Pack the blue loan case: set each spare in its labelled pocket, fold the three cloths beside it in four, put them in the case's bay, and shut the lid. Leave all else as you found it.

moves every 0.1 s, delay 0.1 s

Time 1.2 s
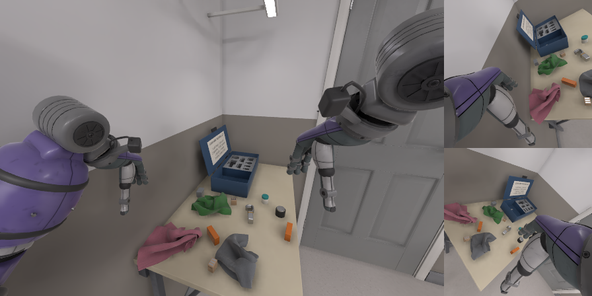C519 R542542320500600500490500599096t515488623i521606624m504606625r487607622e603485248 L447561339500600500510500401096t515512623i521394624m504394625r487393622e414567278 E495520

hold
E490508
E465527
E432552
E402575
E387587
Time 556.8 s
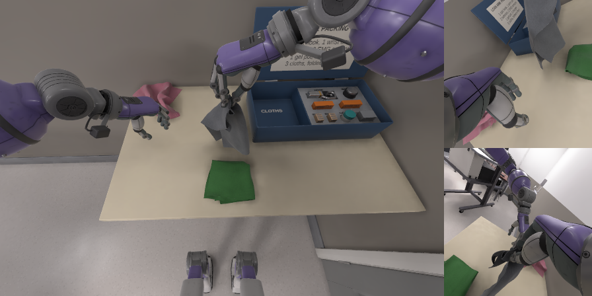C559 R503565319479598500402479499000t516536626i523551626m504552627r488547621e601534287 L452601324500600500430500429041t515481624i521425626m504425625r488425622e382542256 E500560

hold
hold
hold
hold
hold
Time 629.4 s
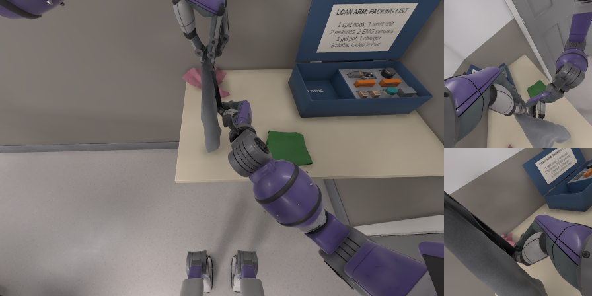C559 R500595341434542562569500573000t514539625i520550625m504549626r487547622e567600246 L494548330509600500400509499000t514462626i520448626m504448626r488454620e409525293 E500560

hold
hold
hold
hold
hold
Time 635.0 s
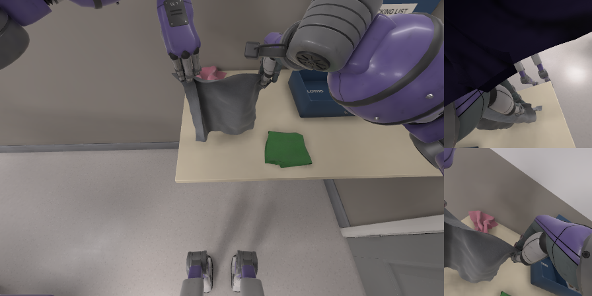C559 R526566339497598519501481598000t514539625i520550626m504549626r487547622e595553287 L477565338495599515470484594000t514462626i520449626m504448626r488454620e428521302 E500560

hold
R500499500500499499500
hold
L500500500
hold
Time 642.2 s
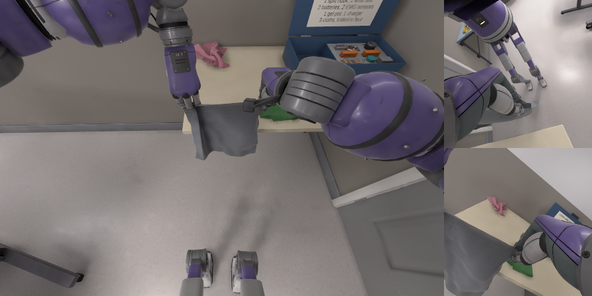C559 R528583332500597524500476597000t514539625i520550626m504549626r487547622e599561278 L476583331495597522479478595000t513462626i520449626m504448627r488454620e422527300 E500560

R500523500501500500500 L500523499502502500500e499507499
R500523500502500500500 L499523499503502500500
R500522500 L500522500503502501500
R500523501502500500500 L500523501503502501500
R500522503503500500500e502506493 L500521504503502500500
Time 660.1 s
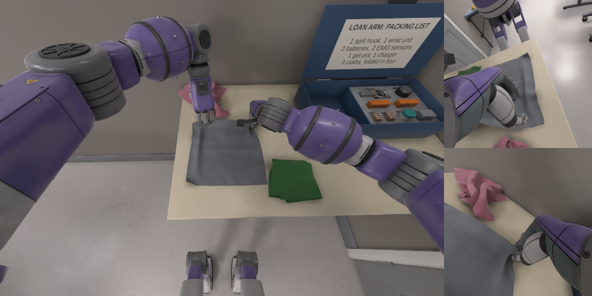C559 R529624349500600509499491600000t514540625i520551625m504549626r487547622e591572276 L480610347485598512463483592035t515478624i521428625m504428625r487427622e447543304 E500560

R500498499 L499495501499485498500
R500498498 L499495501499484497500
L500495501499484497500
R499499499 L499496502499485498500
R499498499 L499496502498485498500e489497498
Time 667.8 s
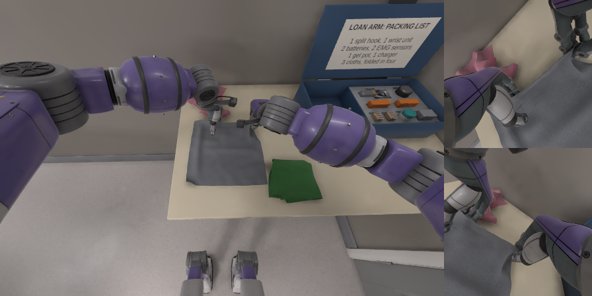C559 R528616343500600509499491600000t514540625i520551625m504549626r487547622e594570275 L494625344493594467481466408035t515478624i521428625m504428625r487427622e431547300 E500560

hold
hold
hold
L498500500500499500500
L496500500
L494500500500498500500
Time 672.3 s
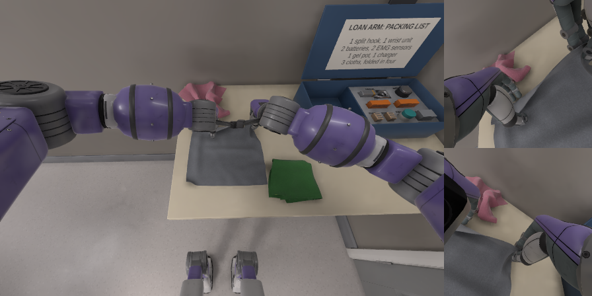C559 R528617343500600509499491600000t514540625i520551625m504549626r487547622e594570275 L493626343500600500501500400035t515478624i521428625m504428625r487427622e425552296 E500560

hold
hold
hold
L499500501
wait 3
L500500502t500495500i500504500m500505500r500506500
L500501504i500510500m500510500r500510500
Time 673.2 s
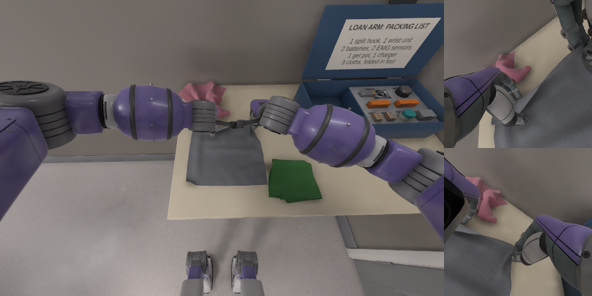C559 R528617343500600509499491600000t514540625i520551625m504549626r487547622e594570275 L492626344500600500501500400035t515478624i521428625m504428625r487427622e425552296 E500560

L500500504m500504500r500505500
L499500504t500496500i500504500m500505500r500505500
L499500505i500502500
L499500504t500497500
L500500504t500501500i500499500m501500500r500502500
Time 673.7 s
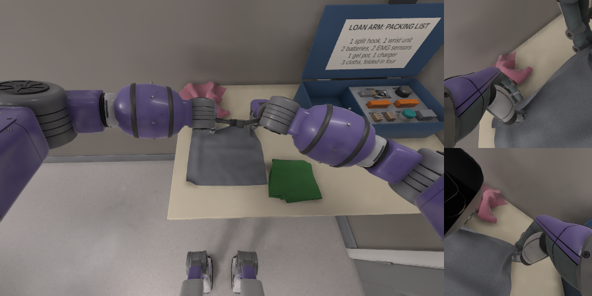C559 R528617343500600509499491600000t514540625i520551625m504549626r487547622e594570275 L492626346500600500501500400020t515472624i521437625m504437625r487437622e425552296 E500560

L500500504t500495499i500503500m500501500r500506500
L500500503t500499500i500500501r501500500
Lt500497500i500501500r500502500
Lt501491498i500505498m500503499r500503500
Lt500499500i500499499m500499500r500498500
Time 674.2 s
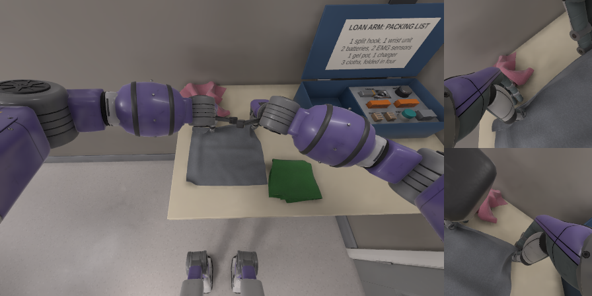C559 R528617343500600509499491600000t514540625i520551625m504549626r487547622e594570275 L492626347500600500501500400015t515469624i521439625m504438625r488440622e425552296 E500560

Li500498500m500499500
hold
Lt500502501i500499501
L500500499
hold
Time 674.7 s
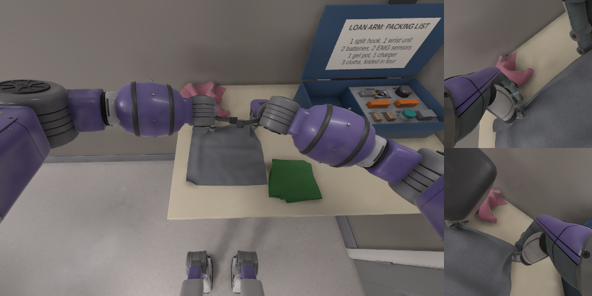C559 R528617343500600509499491600000t514540625i520551625m504549626r487547622e594570275 L492626347500600500501500400016t515468624i521438625m504438625r488437622e425552296 E500560

hold
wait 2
L499500500
L497500500
L495500500
L493500500
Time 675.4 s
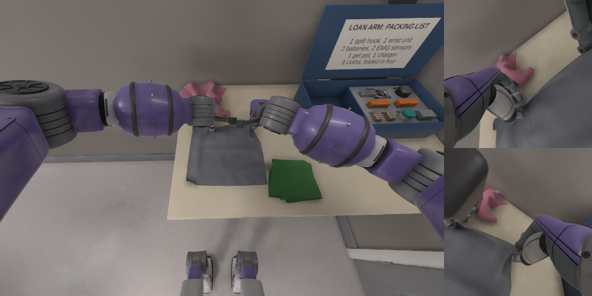C559 R528617343500600509499491600000t514540625i520551625m504549626r487547622e594570275 L491626347500600500501500400016t515469624i521438626m504438625r488437622e424552296 E500560

L493500500
L493500500
L492500500
L491500501
L491500501
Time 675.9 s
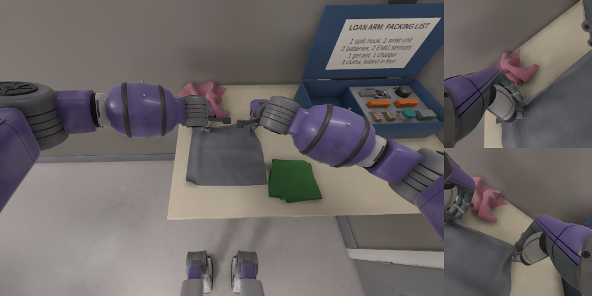C559 R528617343500600509499491600000t514540625i520551625m504549626r487547622e594570275 L487626347500600500501500400016t515469624i521438626m504438625r488437622e421552294 E500560

L492500500e494496499
L492500500
L492500500
L492500500
L492500500
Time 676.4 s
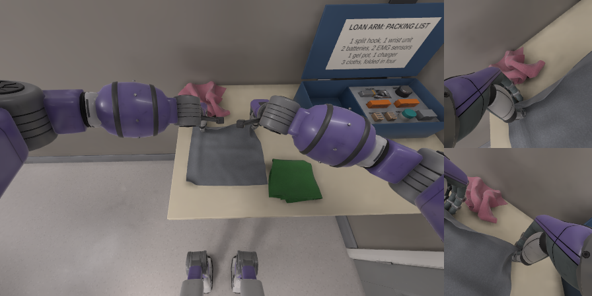C559 R528616343500600509499491600000t514540625i520551625m504549626r487547622e594570275 L482626347500600500501500400016t515469624i521438626m504438625r488437622e418550293 E500560

L492500500
L493500500
L494500500
L496500500
L498500500
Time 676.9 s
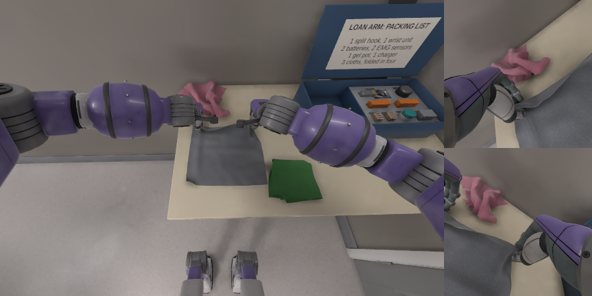C559 R528616343500600509499491600000t514540625i520551625m504549626r487547622e594570275 L479626347500600500501500400016t515469624i521438626m504438625r488437622e415550292 E500560

hold
hold
Lt500497500i500503500m500502500r500503500
Lt500495500i500506500m500504500r500505500
Lt500495500m500504500r500505500
Lt500495500i500506500m500505500r500505500
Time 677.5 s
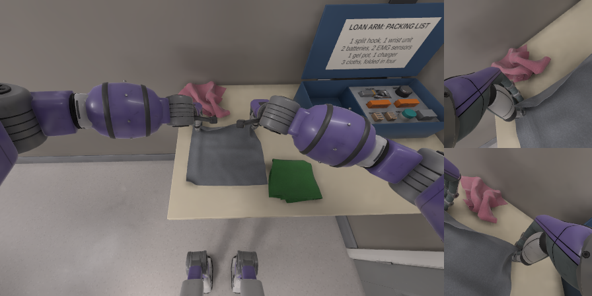C559 R528616343500600509499491600000t514540625i520551625m504549626r487547622e594570275 L479626347500600500501500400008t515465625i521442626m504441625r488441622e415550292 E500560

Lt500495500i500506500m500505500r500505500
Lt500495500i500506500m500505500r500505500
Lt500495500i500507499m500505500r500505500
Lt500493499i500507498m500505500r500505500
Lt500496499m500506500r500506500
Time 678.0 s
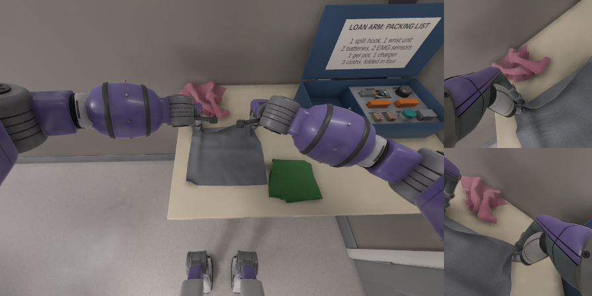C559 R528616343500600509499491600000t514540625i520551625m504549626r487547622e594570275 L479626347500600500501500400001t515462626i521447626m504446626r488449622e415550292 E500560

Li500504499m500507499
Lt500491497i499506498m501503498
Lt501483495i499510496m501504497
Lt501477492i498514495m501505496
Lt502477491i498514494m501507496
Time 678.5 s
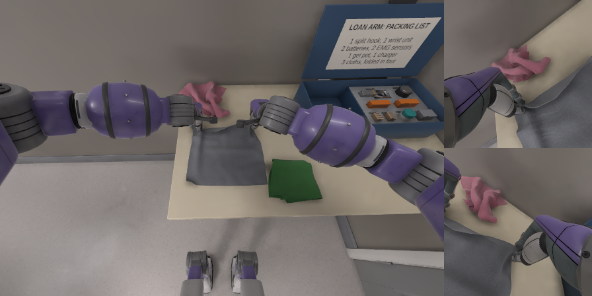C559 R528616343500600509499491600000t514540625i520551625m504549626r487547622e594570275 L479626347500600500501500400000t515461625i521447626m504447626r488453622e415550292 E500560

hold
hold
Lt502478492
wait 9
L500497499
R500500499499500500500 L500494497501500500500
R501499499 L500490494502500500500
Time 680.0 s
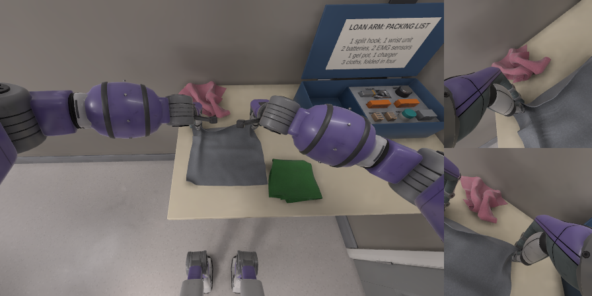C559 R528616342500600508499492600000t514540625i520551625m504549626r487547622e594570275 L479625347500600501501501400000t515460625i520446626m505447626r488453622e414549292 E500560

R501498498 L500487492502500500500
R502498498 L500485491502500500500e494492499
R502497497499500500500 L500485490502500500500
R502496496 L500486490502500500500
R501496495 L500487489502500500500
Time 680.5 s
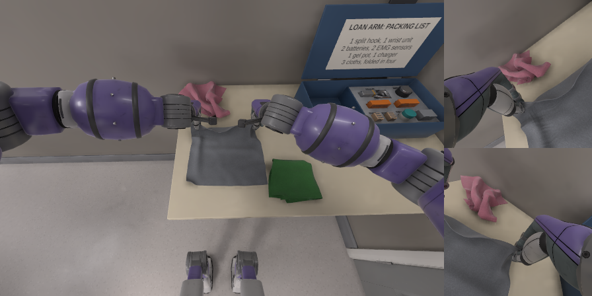C559 R529615341500600507499493600000t514540625i520551625m504549626r487547622e595569275 L479617342500600505501505400000t515460625i520446626m505447626r488453622e411546290 E500560

R501496494 L500487488502500500500
R501495493 L500488487503500500500
R502492491501500500500 L499488486
R501490488502500500500 L499489486502500500500
R501489486502500500500 L499488485502500500500e494495497
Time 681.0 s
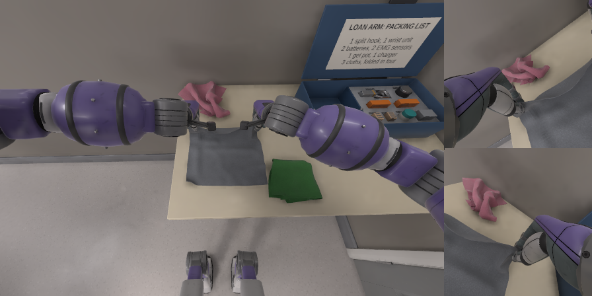C559 R530611337500600509499491600000t514540625i520551625m504549626r487547622e598568273 L479611335501600509501509400000t515460625i520447626m505447626r488453622e407545288 E500560

R501489484502500500500 L500489484502500500500e496495498
R501489482502500500500 L500490484502500500500
R501491481502500500500 L499493484502500501500
R501494482502500499500 L499496483502500501500
R501497482502500499500 L500498483502500500500
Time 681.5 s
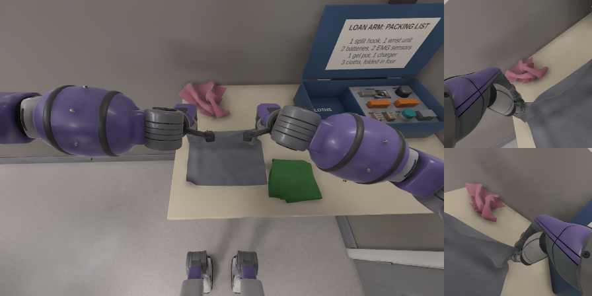C559 R530606327500599513499487599000t514540625i520551625m504549626r487547622e602568269 L478606327500599513501513401000t515460625i520447626m505447626r488453622e405544287 E500560

R501500482503500500500e506500493 L500500483502500500500
R501501482503500500500e506500492 L500502481503500500500
R501502482502500500500 L499503481503500500500
R500503481502500500500 L499503481503500500500
R500504482503500500500 L500504482502500500500e501506498
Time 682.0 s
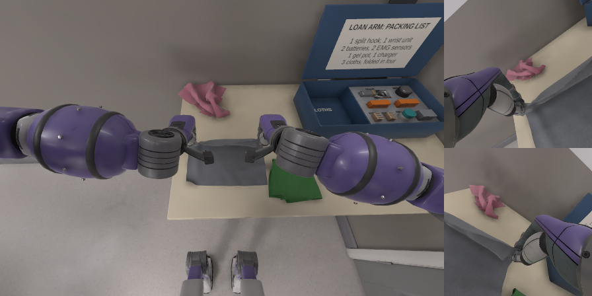C559 R531607318500598518499482598000t514540625i520551625m504549626r487547622e604569264 L478607317500598519501519402000t515461625i520447626m505447626r488453622e404548284 E500560

R501505483503500500500 L500505483503500500500e502506499
R501506484505500500500 L500506484505500500500
R500508483507500500500 L500508484507500500500
R500510483508500500500 L500510483508500500500
R500512484508500500500 L500512484508500500500
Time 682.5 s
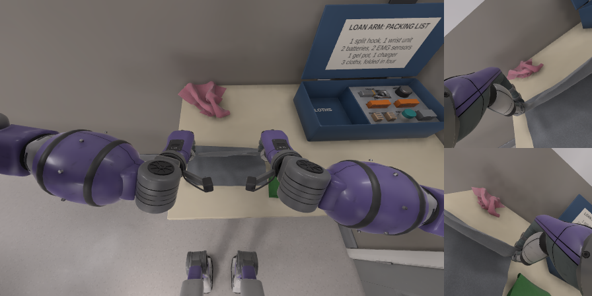C559 R531610309500596528500472596000t514540625i520551625m504549626r487547622e606572257 L478610308500596528501528404000t515461625i520447626m505447626r488453622e405555282 E500560

R500513485508500500500 L500513485508500501500
R500513486509500500500 L500513486509500500500
R500514486509500500500e500507486 L501514486509500500500
R500514487510500500500e499507488 L500515486510500500500e504524485
R500514489510500500500 L500514488510500500500e502526480
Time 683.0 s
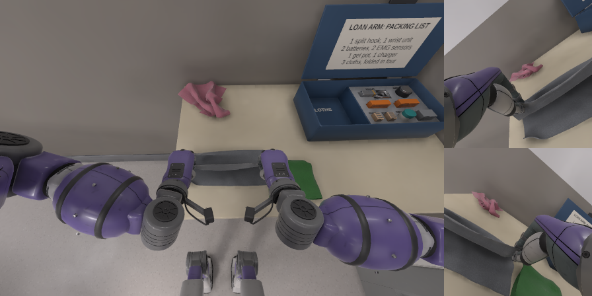C559 R531617302500590544500456590000t514540625i520550625m504549626r487547622e606576248 L478617301500590544501544410000t515461625i520447626m505447626r488453622e408566278 E500560

R499513489509500500500 L499513490509500500500e501523479
R500511492507500500500 L500511493507500500500e501517483
R500509495506500500500 L500509495505500500500e501512487
R500505497 L500505497503500500500
hold
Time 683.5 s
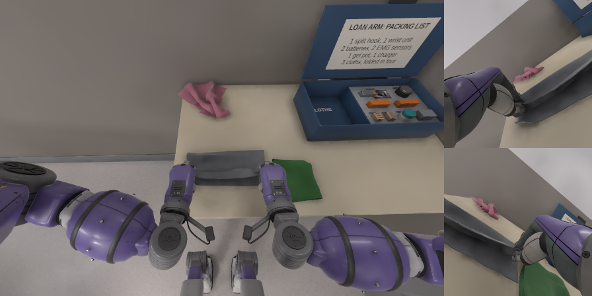C559 R531622299500584554500446584000t514540625i520550625m504549626r487547622e605578244 L478622298500584554501554416000t515461625i520447626m505448626r488453622e408574270 E500560

L500500500
hold
hold
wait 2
R500503498498500500500 L500504501498500500500
R500507496497500500500 L500507501497500500500e497501495
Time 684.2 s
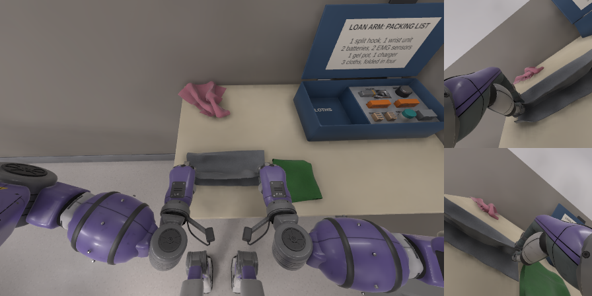C559 R531622298500585553500447585000t514540625i520550625m504549626r487547622e605578244 L478623298500585553501553415000t515461625i520447626m505448626r488453622e408574270 E500560

Le497502494
R500502499499500500500 L500502500499500500500
hold
hold
hold
R500499499i500489496 L500499499t502479492
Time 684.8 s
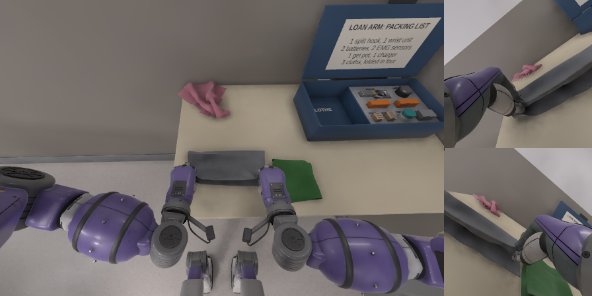C559 R531624298500586551500449586000t514540625i520550625m504549626r487547622e605579243 L478624298500586552501552414000t515461625i520447626m505448626r488453622e408575268 E500560

Rt502511495i501496498m500499498r500505501 Lt501487495i501508497m499501498r499494500e497502495
R500499499499500500500t501496498i501512501m499510499r500513501 L500499499499500500500t500503498i501494499m499491499r499483502
R500499499t501486499i501517500m500515500r500521500 L500499498t500514499i501486500m500489499r499481501e496503492
R500498499t500483500i500517500m500519500 L500498499t500516499i500483499m500485500r500483499
R500499498t500487501i500511499m500513500 L500499498t500513501r501490499
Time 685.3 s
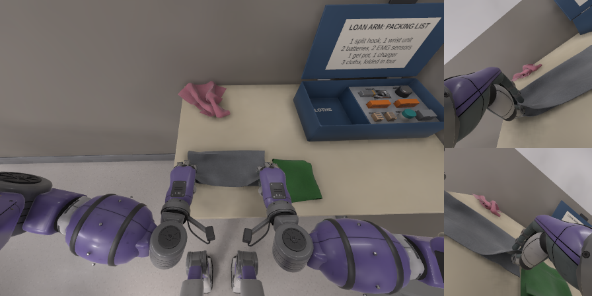C559 R531623297500586551500449586020t515529624i521565626m504563625r487566622e605578243 L478623297500586551501551414020t515471624i521436626m504436625r487435623e407576265 E500560

R500499498i500505500m500506500r500504499 L500499499t500505500i500495499m500494500r501496499
R500499499499500500500i500501500 L500499499499500500500i500499500m500499500
R500499499r500501500 L500499499
R500499499t500501500 L500499499
R500499499 L500499499
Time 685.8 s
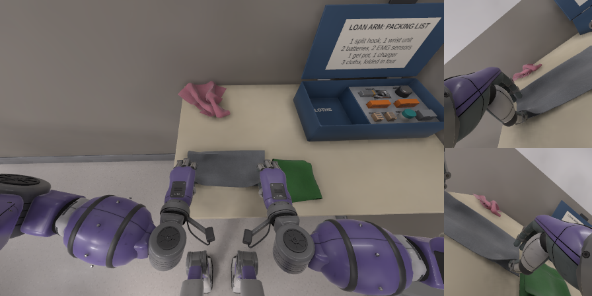C559 R531623296500587550500450587030t515524624i521569625m504569625r487570622e606578243 L478623297500587550501550413030t515476624i521430625m504431625r488431622e406576265 E500560

hold
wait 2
R500500497 L500500497
R500500494 L500500494
R500500491 L500500491
R500499489 L500499489e499505491
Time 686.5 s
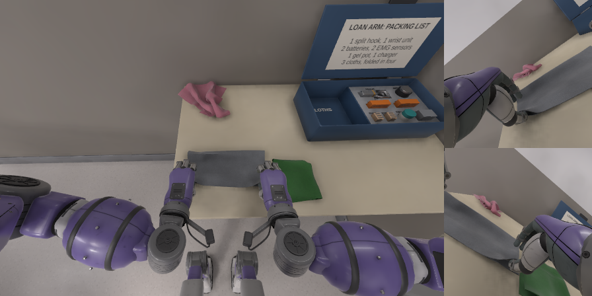C559 R531623294500587550500450587030t515525624i521569625m504569625r487570622e606578242 L478623295500587550501550413030t515476624i521431625m504431625r488431622e406576264 E500560

R500499488 L500499488e498506488
R500499489 L500499489e498506488
R500498491 L500498491e498505489
R500497493 L500497492e497504490
R500494494 L500494493e497503491
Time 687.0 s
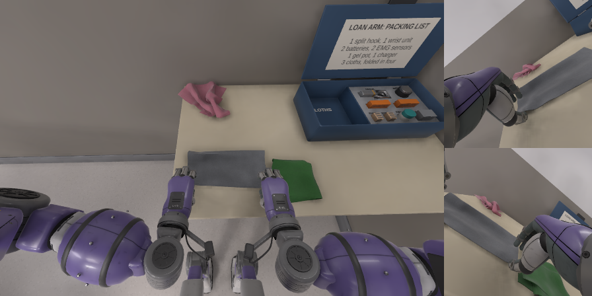C559 R531622289500587550500450587030t515525624i521569625m504569625r487570622e606578239 L478622290500587550501550413030t515476624i521431625m504431625r488431622e405579258 E500560

R500492495 L500492494e497502491
R500490496 L499490495e497502491
R500489497 L500489496e497502493
R500490498 L500490497e497502493
R500492499 L500492499e498501494
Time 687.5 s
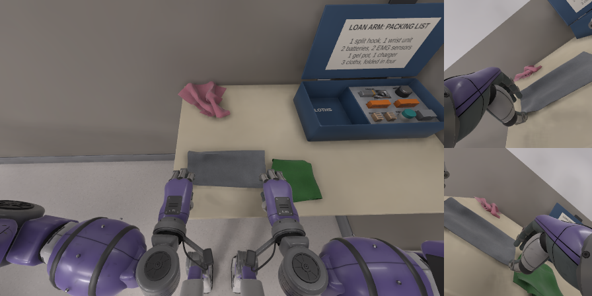C559 R531617287499587550500450587030t515525624i521569625m504569625r487570622e607578239 L478617287500587550501550413030t515476624i521431625m504431625r488431622e404580254 E500560

Le499501496
hold
R500500500
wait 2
R500500501 L500500501 B499500500
R499500503 L500500503 B497500500
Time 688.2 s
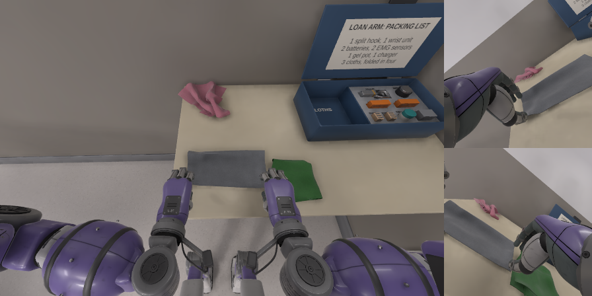C559 R531615286500587550500450587030t515525624i521569625m504569625r487570622e607578238 L478616286500587550501550413030t515476624i521431625m504431625r488431622e404581253 E500560

R499500505 L500499505 B495500500
R500500506 L499499506 B494499500
R500500507 L499500507 B492499500
R500500509 L500500509 B490499500
R499500510 L500500510 B489499500
